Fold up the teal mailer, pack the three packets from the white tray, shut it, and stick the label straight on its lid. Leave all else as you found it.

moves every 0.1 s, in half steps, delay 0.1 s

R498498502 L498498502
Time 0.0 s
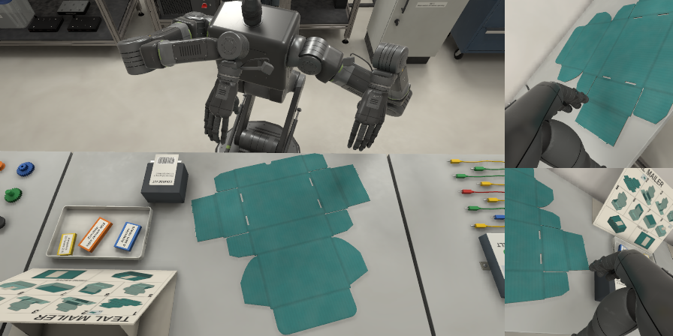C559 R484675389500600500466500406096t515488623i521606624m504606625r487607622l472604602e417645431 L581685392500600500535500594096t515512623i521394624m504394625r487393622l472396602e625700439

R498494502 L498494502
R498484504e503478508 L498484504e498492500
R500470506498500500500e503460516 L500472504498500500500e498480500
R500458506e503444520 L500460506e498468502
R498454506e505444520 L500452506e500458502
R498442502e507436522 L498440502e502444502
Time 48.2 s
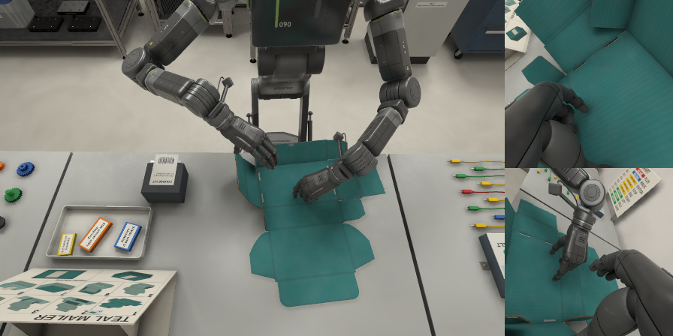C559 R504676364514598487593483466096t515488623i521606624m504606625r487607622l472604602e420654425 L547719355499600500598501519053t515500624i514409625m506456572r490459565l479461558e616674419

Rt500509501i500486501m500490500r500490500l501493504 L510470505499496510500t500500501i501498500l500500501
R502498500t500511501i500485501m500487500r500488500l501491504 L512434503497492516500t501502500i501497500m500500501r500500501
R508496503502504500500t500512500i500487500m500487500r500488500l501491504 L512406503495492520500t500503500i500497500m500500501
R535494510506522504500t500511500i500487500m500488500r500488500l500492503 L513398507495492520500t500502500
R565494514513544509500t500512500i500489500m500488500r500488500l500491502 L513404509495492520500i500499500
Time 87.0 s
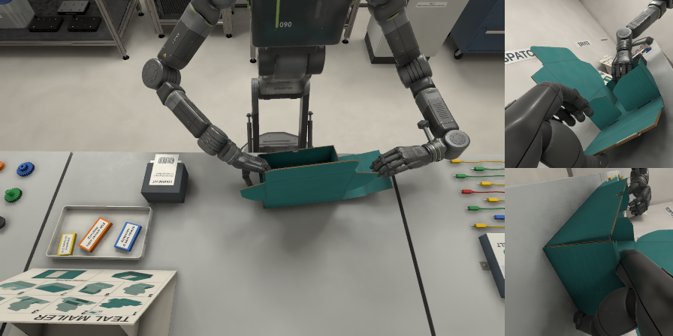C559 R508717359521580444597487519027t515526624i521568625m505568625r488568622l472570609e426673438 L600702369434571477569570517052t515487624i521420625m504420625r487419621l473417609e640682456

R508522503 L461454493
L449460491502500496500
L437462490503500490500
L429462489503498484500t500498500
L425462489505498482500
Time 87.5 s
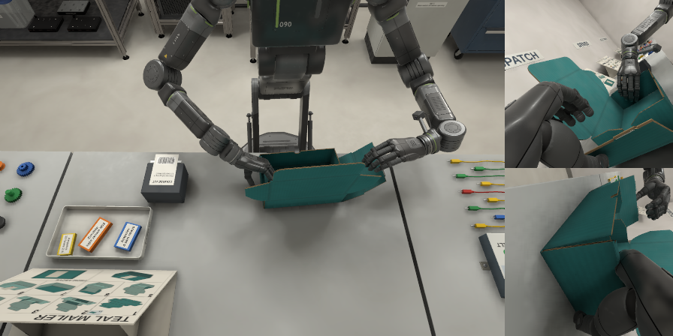C559 R509717359522580445597487519027t515526624i521568625m505568625r488568622l472570609e427673437 L588691367437575478572566518053t515488624i521420625m504420625r487419621l473417609e640681454

L425468489505498480500t500497500
L425476489506498478500
L427486489506498478500
L431496489507500480500
L433508491505500482500
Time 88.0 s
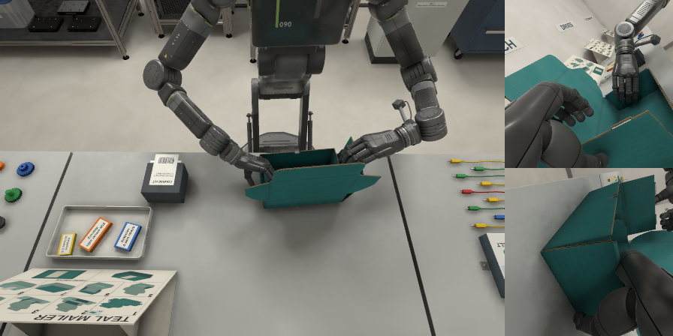C559 R509717359522581445597487519027t515526624i521568625m505568625r488568622l472570609e427673437 L570686365453586481583551522052t515486624i521420625m504420625r487419621l473417609e639678444

L437516490505498484500
L441520490509498487500
L447522490511500491500
L453528489511500489500
L459534491509500487500t501497500
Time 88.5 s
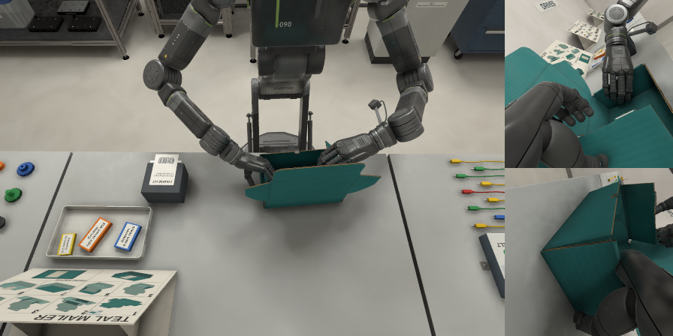C559 R509717359522580445597487519027t515526624i521568625m505568625r488568622l472570609e427673437 L557690363464592488589538526054t514489624i521420625m504420625r487419621l473417609e632678435

L466542494507500483500t502496500
L474546496505500484500t502495500
L486532497503500490500
L500510500500500498500
L526480504488502505500
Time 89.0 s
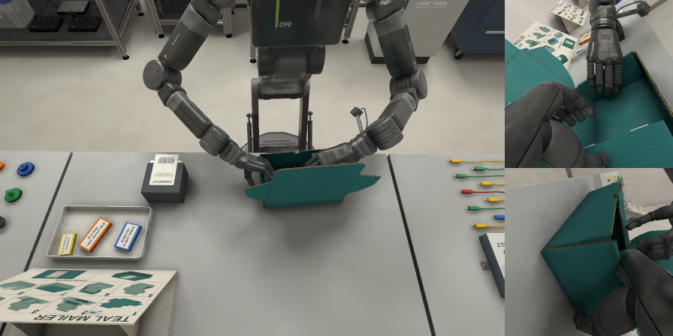C559 R509717359522581445597487519027t515526624i521568625m505568625r488568622l472570609e427673437 L550699362475597493593526527050t516485624i521420625m504420625r487419621l473417609e628678431

L551456513477506512500
L575442519469508512500t500502501
L590442524467510512500
L602450527464512508500t499503500
L608460527464514506500
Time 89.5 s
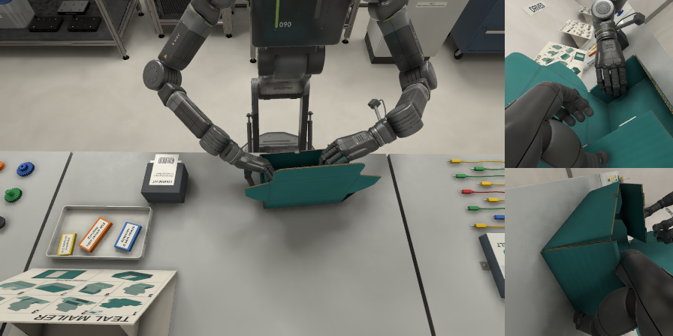C559 R509717359522581445597487519027t515526624i521568625m505568625r488568622l472570609e427673437 L566687366466590474591538515051t516485625i521420625m504420625r487419621l473417609e642676444

L616474522466514504500
L619490518468512502500
L617508512470512500500
L613522508470510498500
L593536508474508498500
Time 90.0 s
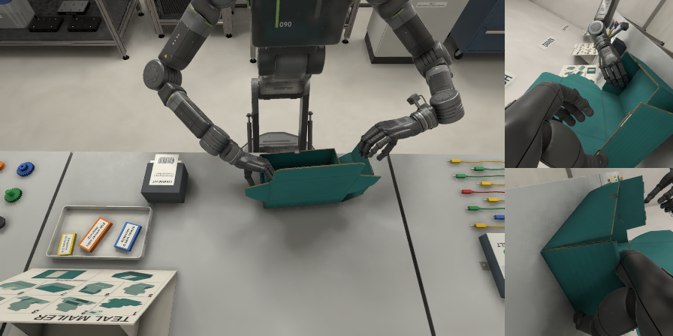C559 R509717359522580445597487519027t515526624i521568625m505568625r488568622l472570609e427673437 L593684371461579454591541494052t515487624i521420625m504420625r487419621l473417609e652672461

L571544505478506498500
L538532501
hold
hold
L498500498500500498500
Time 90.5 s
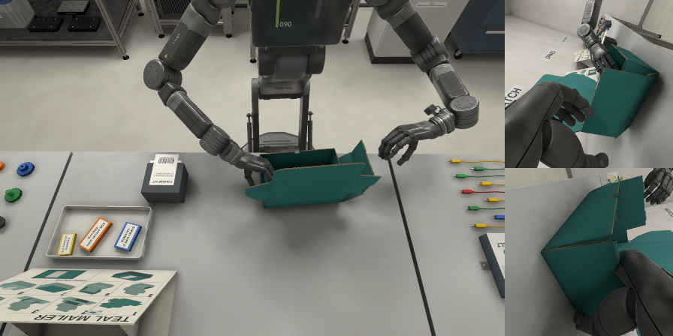C559 R510717359522580445597487519027t515526624i521568625m505568625r488568622l472570609e427673437 L606691371460573445591539486052t515487624i521420625m504420625r487419621l473417609e652673466

hold
L492510495
L475526488500498496500
L463532486
L463520488500500496500
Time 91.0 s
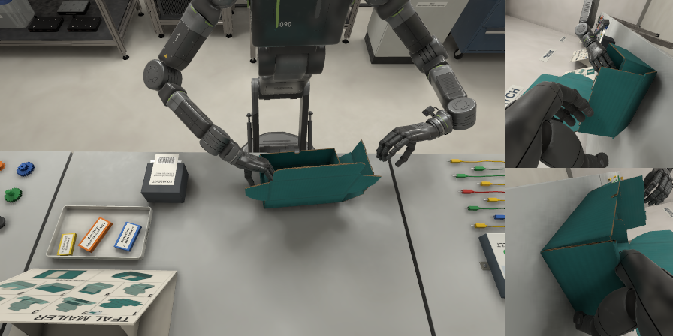C559 R510717359522580445597487519027t515526624i521568625m505568625r488568622l472570609e427673437 L603694370462574445592537486052t515487624i521420625m504420625r487419621l473417609e650675465

L461504491
L453496491
L443492492500502502500
L439492492500502504500
L437496490500502504500m500500501
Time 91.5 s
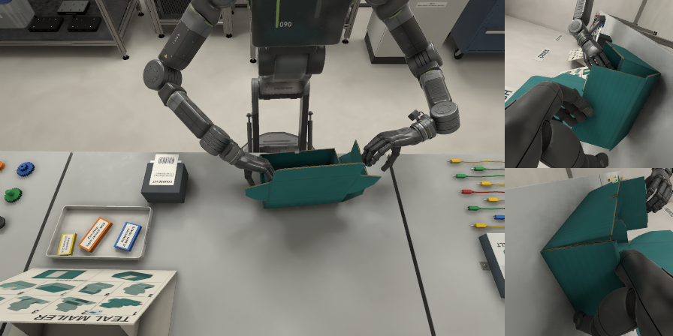C559 R510717360522580445597487519027t515526624i521568625m505568625r488568622l472570609e427673437 L591694368461574445592537485052t515487624i521420625m504420625r487419621l473417609e646678461

L441502492500502504500
L443506492498502504500
L445512492498502504500
L447520492500504504500i501499501
L455524491500504506500
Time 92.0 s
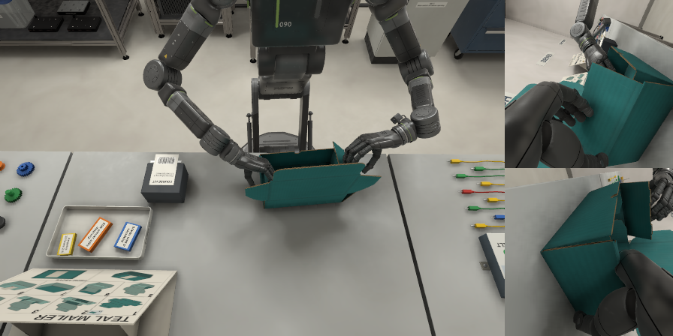C559 R510717360522580445597487519027t515526624i521568625m505568625r488568622l472570609e427673437 L577696367458572445590540484052t515487624i520420625m504420626r487419621l473417609e640683457

L461526493499506508500
L466528494499506508500i501500500
L472528496500502500500
L480526499501494490500
L484526501503488484500i500500499
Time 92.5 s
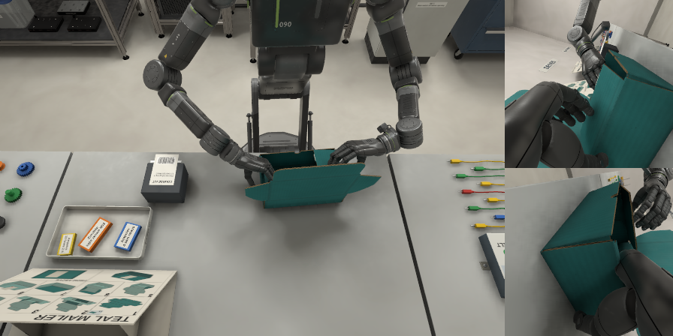C559 R510717359521581445597487519027t515526624i521568625m505568625r488568622l472570609e427673437 L568702365454571446588543481052t515487624i521419626m504420626r487419621l473417609e634686456

L490528501503488484500
L494528500501492488500
L498530498499496492500i500501500
L498524498
L500516498
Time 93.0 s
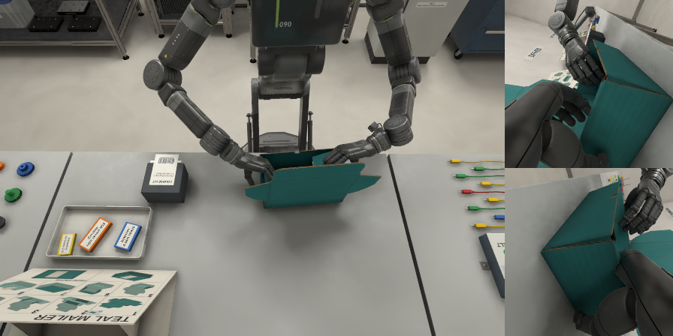C559 R510717360521581445597487519027t515526624i521568625m505568625r488568622l472570609e427673437 L567709366465575444593534487053t515487624i521419625m504420626r487419621l473417609e634687458

Li501502501
R498520500
L500502498
hold
L500504498502498498500t500497500i500501500m500504500r500503500l500502500
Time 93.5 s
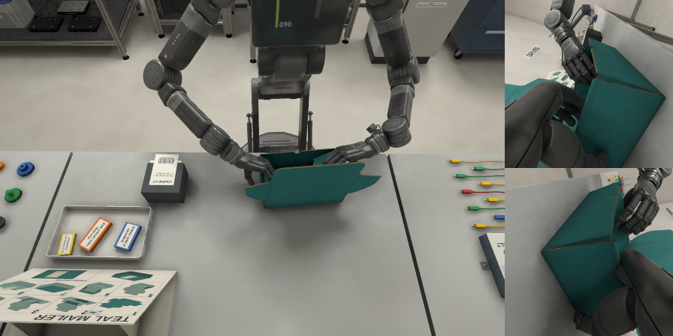C559 R510717360521581445597487519027t515526624i521568625m505568625r488568622l472570609e427673437 L567710366465575444593534487052t515487624i521419626m504420626r487419621l473417609e634687458

L502508498501494490500t500495500i500500499m500506500r500505500l500505500
L502512498499488480500t500495500m500506500r500505500
L502514498498484474500t500496500m500506499r500505500l500504500
L502516498498482474500t500496500i500500501m500506500r500505500l500505500
L504516498500484474500t500496500m500501500r500505500
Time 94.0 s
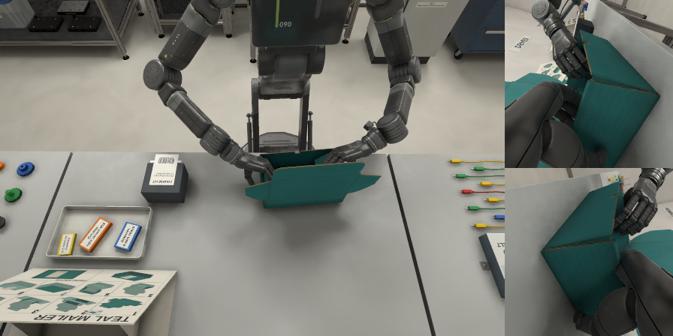C559 R509717360521580445597487519027t515526624i521568625m505568625r488568622l472570609e427673437 L567712366480579442597522495044t515481624i521418625m504427625r487426621l473423609e634686458

L504518496500484474500t500496500r500505500l500505500
L502516496498484474500t500496500r500505500l500505500
L502516498498484476500t500496500r500505500l500505500
L504510498t500496500r500505500l500505500
L506504498500498498500t500496500r500499500l500505500
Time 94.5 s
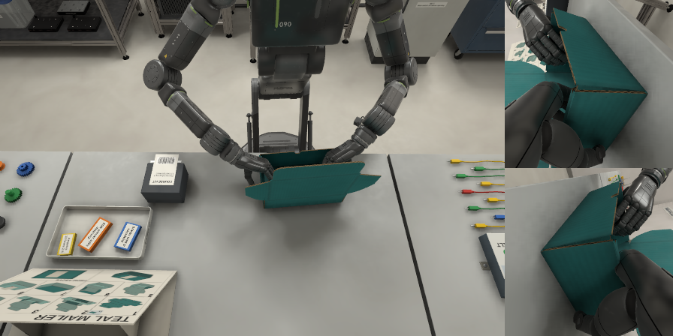C559 R509717360521580445597487519027t515526624i521568625m505568625r488568622l472570609e427673437 L569716366504580440600501509038t515475625i521418626m504426626r487433622l472431609e631689459

L506502496500504506500t500496500r500499500l500505500
L506502496499506508500t500496500l500505500
L506500496499506508500t500496500l500505500
L506500498499506508500t500496500l500505500
L504500498500506506500t500494498i500504499m500504499r500496500l500489500
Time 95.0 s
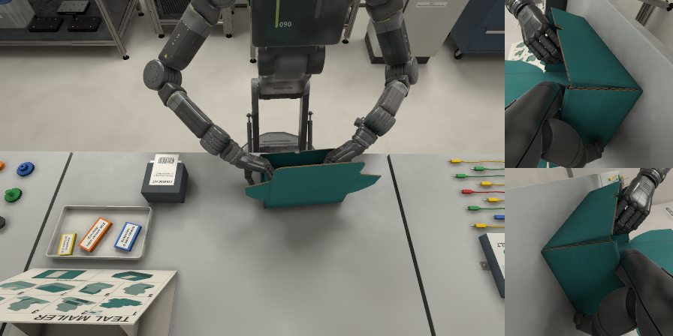C559 R510717359521580445597488519027t515526624i521568625m505568625r488568622l472570609e427673437 L570716366498579439600506505033t516470625i521418626m504425626r487431622l472439609e634687459

L504500498500504506500t501480492i500512498m500509497r500497500l500487500
L504500498501504508500t503468485i500519497m501513496r500499499
L502498498499506508500t504467483i500518497m501513496
L498498498499506508500t505468484i500514497m501512496r501505499l500502500
L496498498499506508500i499514497m500513496
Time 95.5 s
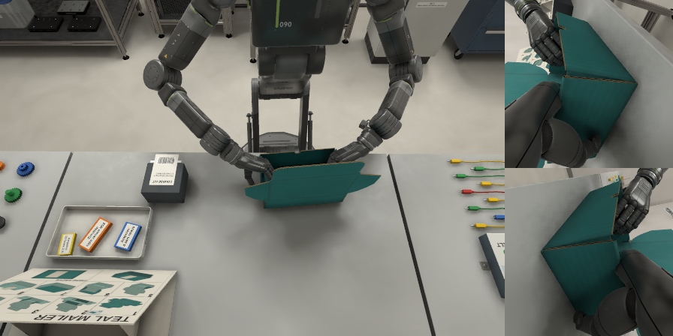C559 R510717359521580445597487519027t515526624i521568625m505568625r488568622l472570609e427673437 L571716366491579439599512501018t516462622i521428625m504430625r487429621l472427609e636686460

Li499514497
L494496500t504470484i499513496m500512496r500503500l500502500
Li500512497r500503500l500503500
Li500511497r500503499
Lt504470484r500501500l501500500
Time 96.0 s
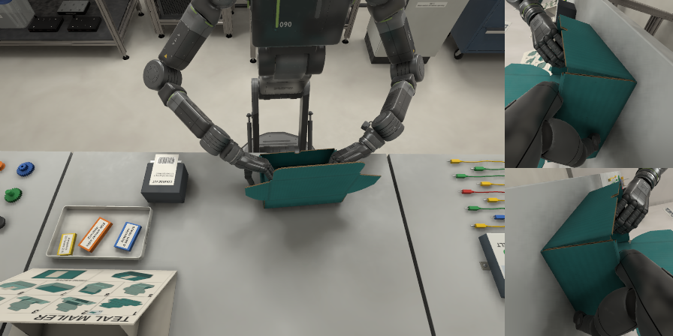C559 R510717359521580445597487519027t515526624i521568625m505568625r488568622l472570609e427673437 L571716366489579439599514500013t516460622i521432624m504434624r488434621l472431609e637685459

Lr500499500
Lr500501500l500498500
Lt502484494i500505499m500505499r500501500l499500500
Lt500501500i500501500m500501500r500501500
Li500499500m500499500r500499500
Lt500501500i500498500m500498500r500498500l500499500
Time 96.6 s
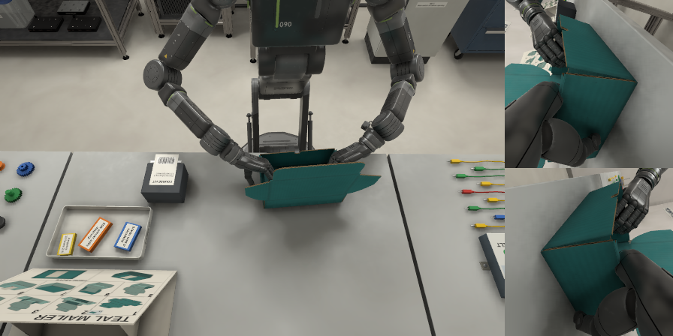C559 R510717359521580445597487519027t515526624i521568625m505568625r488568622l472570609e427673437 L571716366489579439599514500015t516463623i521432624m504434625r488435621l472431609e636685459

Li500497500m500497500l501498500
Li500499500r500500499
L496500498500498498500t500498499r500501500l500499500
L492500499501494492500t500497498
L488500499503490486500
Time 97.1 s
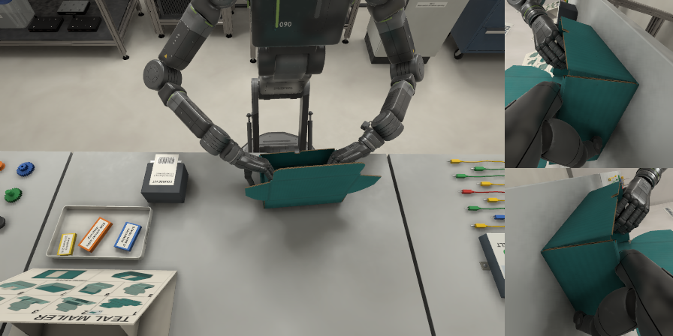C559 R510717359521580445597487519027t515526624i521568625m505568625r488568622l472570609e427673437 L570716366489578439599514500021t516466624i521429624m504431625r488434621l472429609e636686459

L488500499503488484500t500495498
L490500497501490488500t500493498m500501500
Lt500492497i500502499
L496498498500498498500t501491497
Lt501490497
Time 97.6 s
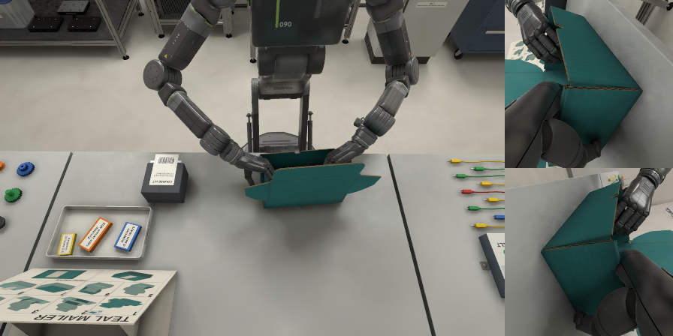C559 R510717359521580444597487519027t515526624i521568625m505568625r488568622l472570609e427673437 L569716366501579439600504507023t515468623i521429624m504431625r488434621l472429610e633688459

Lt500501500i500498501m500499500l500503500
Lt501495499i500502501m500501500
Lt502482494i499509499m500505499
Lt504468486i499517496m500509497
Lt504465483i499517495m500509497
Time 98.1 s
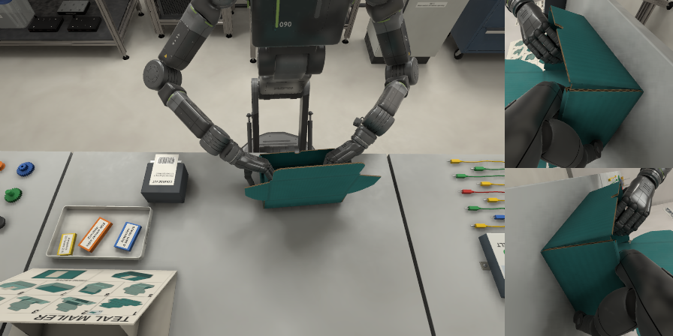C559 R509717359521580445597487519027t515526624i521568625m505568625r488568622l472570609e427673437 L569716366501579439600504507019t515467623i521433624m504434624r488434621l472432610e633688459

Lt504466483i500515495m500508497r500501501l500501500
Lm500507498r500502501l500502500
Lt505468484i500513496m501507498r500503500l500503500
L492498501500504502500t504473486m501507498r500503500l500503500
L498498500500504506500t504473486i499512496m500509497r500503500l500503500
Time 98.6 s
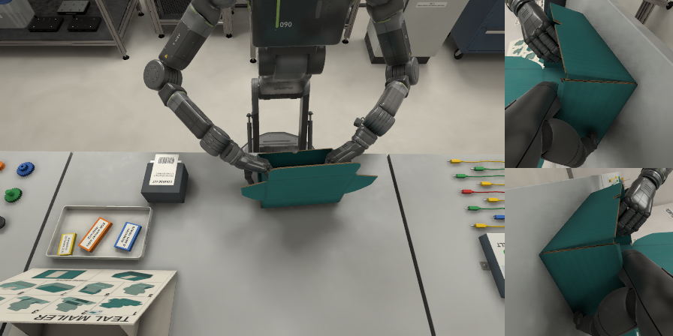C559 R509718360521580444597488520027t515526624i521568625m505568625r488568622l472570609e427673437 L570716366502580439600504507004t515458621i521439623m504439623r488436622l472434610e633688459

L500498500499506508500t504472486m500509497l500503500
L500498500499506508500t504472485i499513496m500509497r500502500
L502498500499506508500t504471484r500506498
L502496500499506508500m501510496
L504498500499506508500i500514495r500506498l501503499
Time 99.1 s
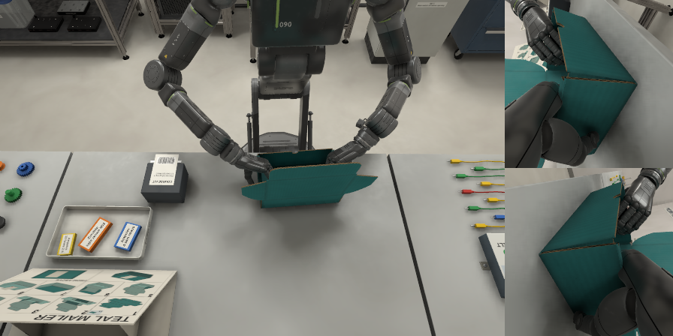C559 R509718360521580444597488519027t515526624i521568625m505568625r488568622l472570609e427673437 L570716366495580440600509503004t515458622i520440624m504439624r488439622l472437610e635686459

L504498498497506508500
L504498498497506508500
L506498498
L504498498498504506500
L504498498
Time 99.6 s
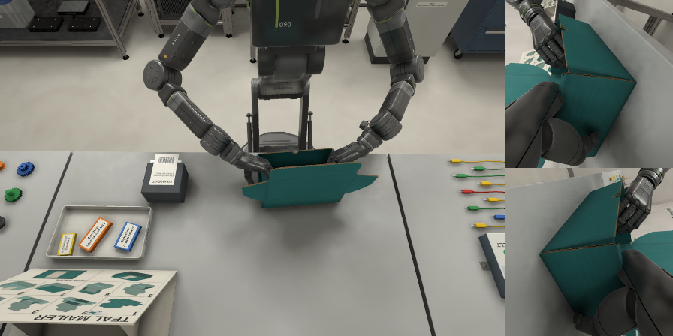C559 R509718360521580444597488519027t515526624i521568625m505568625r488568622l472570609e427673437 L570716366489579440599513500004t516458622i521440624m505440624r487439622l472437609e637685459

hold
hold
L500502498496500500500t503476488i499510495m500508496l500502500
L498506498498498498500t502480491i499508496m499507497r501504498
L494510498498498498500t501483493i500506498m499506498
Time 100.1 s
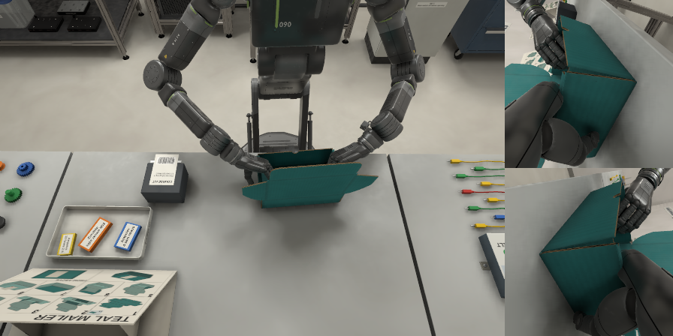C559 R509718360521580444597488519027t515526624i521568625m505568625r488568622l472570609e427673437 L570716366489579440599513500004t516458622i521440624m505440624r487439622l472437609e636685459

L492514497498498498500t501485494i500505498m500505498
L490518497498498498500t501486495r500503499
L490522497498498496500t501487495i500504499r500502499l500501500
Lt502488495i500503499m500504498
Lt502486495m500503499
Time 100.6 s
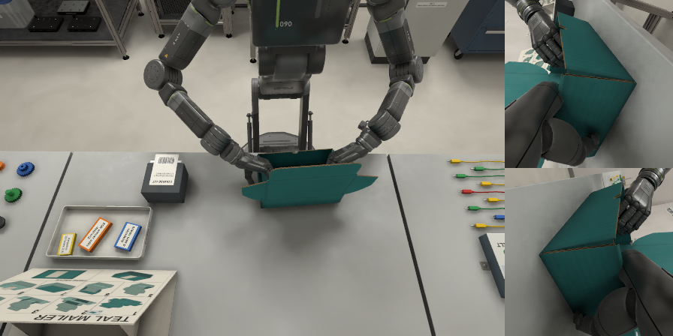C559 R510718360521580444597488519027t515526624i521568625m505568625r488568622l472570609e427673437 L569717366492579439599512501005t515459622i521440624m504440624r488439622l472437610e635686458

Lt502487495
hold
hold
L492518497t501494498i500501500m500501500r500501500
L492514497t500499500i500499500m500501500r500500501l500501500
L490510497t500501500m500499500r500499500l500499500
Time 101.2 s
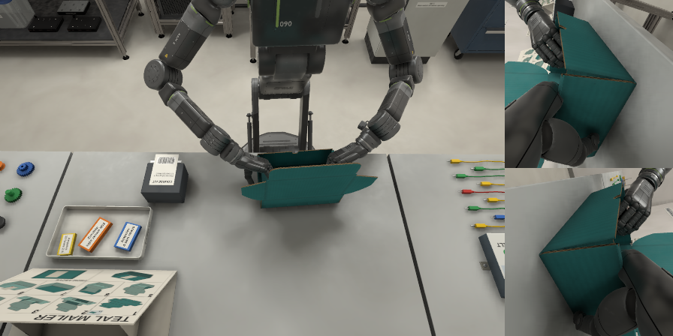C559 R509718360521580444597488519027t515526624i521568625m505568625r488568622l472570609e427673437 L569717365491579440599512501007t515461622i521439624m504439625r488439622l472437610e635686458

L490506497498500498500t500501500i500498500m500498500r500498500l500497500
L492496497t500501499i500497500m500497500r500497499l500496500
R498510500 L494480498500498498500t500501499i500497500m500497500r500496500l500496500
R494488500496502502500 L496448500506494500500t500507500i500494501m500495500r500494500l500493500
R490458503498504502500 L500414504512490501500t500509501m500495500
